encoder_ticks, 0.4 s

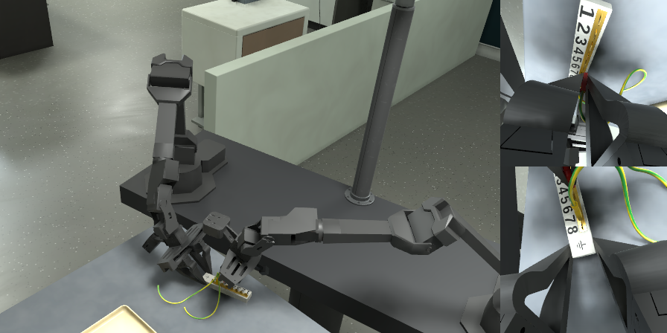R joints 31 15 119 53 42 78, 345 -169 863, -6 59 -81, 100 7 -3, 24. L joints 60 50 45 13 62 -28, 347 -109 899, 2 -44 -90, 99 10 -2, 4. Camera 1026 316 1746, -72 -41 -56, -53 85 6
2405,2214,3406,2647,2528,2941,24,2731,2614,2564,2196,2756,1731,4

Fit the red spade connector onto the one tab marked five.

2405,2211,3411,2646,2527,2940,14,2731,2614,2564,2196,2756,1731,0
